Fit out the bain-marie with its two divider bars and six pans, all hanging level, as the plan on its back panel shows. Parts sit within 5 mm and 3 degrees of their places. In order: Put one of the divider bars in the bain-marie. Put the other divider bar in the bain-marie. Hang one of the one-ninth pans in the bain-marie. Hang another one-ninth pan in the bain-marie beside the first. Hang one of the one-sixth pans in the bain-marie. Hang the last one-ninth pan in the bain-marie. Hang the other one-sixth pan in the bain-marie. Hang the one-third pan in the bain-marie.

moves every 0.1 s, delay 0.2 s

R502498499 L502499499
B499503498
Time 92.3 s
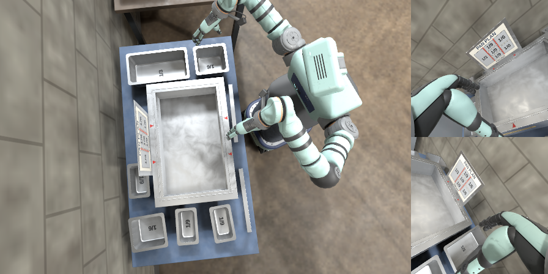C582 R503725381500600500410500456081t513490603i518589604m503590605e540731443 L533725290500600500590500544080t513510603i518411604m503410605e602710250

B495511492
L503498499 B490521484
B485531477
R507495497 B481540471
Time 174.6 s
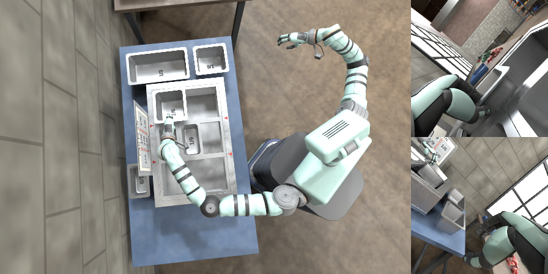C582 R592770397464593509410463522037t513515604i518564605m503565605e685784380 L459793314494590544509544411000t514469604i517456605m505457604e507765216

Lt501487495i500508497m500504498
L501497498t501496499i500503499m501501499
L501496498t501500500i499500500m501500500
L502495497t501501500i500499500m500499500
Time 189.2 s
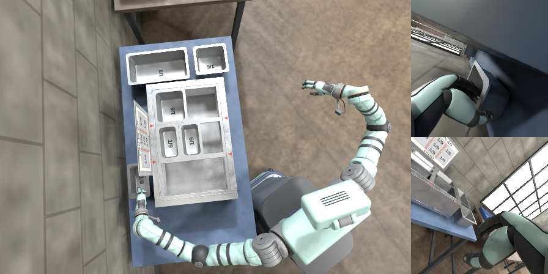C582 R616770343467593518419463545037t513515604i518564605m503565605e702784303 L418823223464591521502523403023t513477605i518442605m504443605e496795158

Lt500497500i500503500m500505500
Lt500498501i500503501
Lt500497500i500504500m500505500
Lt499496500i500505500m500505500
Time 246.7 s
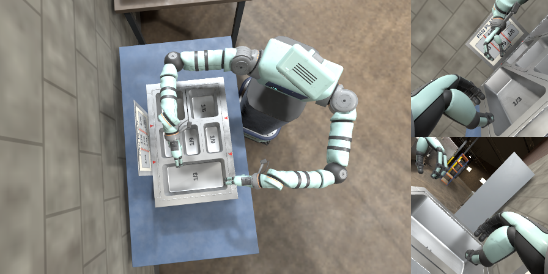C582 R473778265510590457508456410028t513519604i517560605m503560605e466766376 L528778243458591495590542510027t513481605i518441605m503440606e639766252

R502481501t500488500 L521488503t500512500i500488500m501489500
R502475501 L527485503
R502472501t500497500 L530483504
R502470501 L531482505
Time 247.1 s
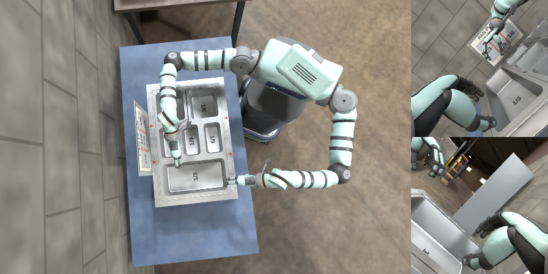C582 R473774265510590457508456410047t512510604i518570605m503570605e466764375 L533775244458591495590542510045t513489605i518431605m503431606e643765251

R501470501 L531482505
R501471501 L531483504
R501474500 L528484503
R501479500 L523487503
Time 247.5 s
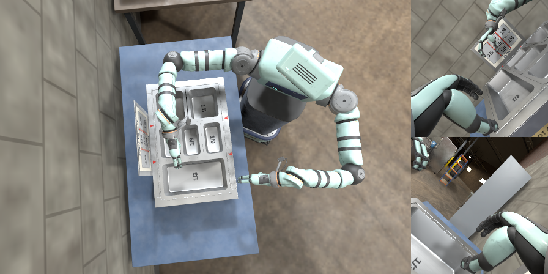C582 R473762265510590457508456410052t512507604i518571605m503572605e466760373 L546768245458591495590542510052t513493605i518428605m504428606e655761251

R502486501 L515491502
R501493501
hold
L501498501
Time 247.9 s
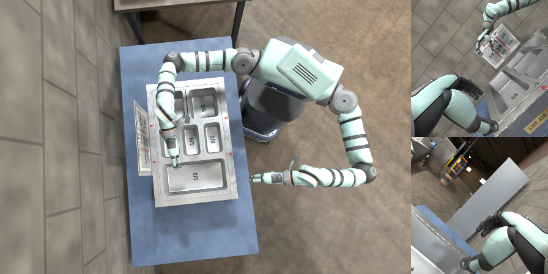C582 R473753265510590457508456410052t512507604i518571605m503572605e466757370 L556763246458591495590542510052t513493605i518428605m504428606e664758252

hold
hold
hold
hold
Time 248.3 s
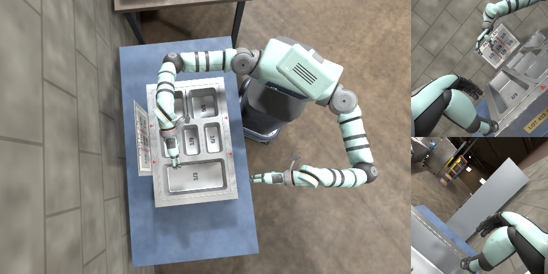C582 R473753265510590457508456410052t512507604i518571605m503572605e466756370 L556763246458591495590542510052t513493605i518428605m504428606e664757252

hold
hold
hold
hold
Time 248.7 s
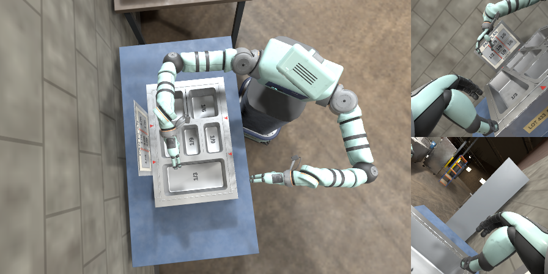C582 R473753265510590457508456410052t512507604i518571605m503572605e466756370 L556763246458591495590542510052t513493605i518428605m504428606e664757252

hold
hold
hold
hold
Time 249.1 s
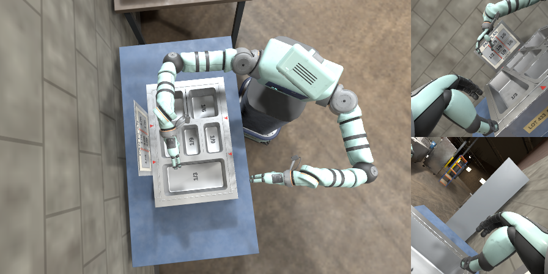C582 R473753265510590457508456410052t512507604i518571605m503572605e466756370 L556763246458591495590542510052t513493605i518428605m504428606e664757252

done
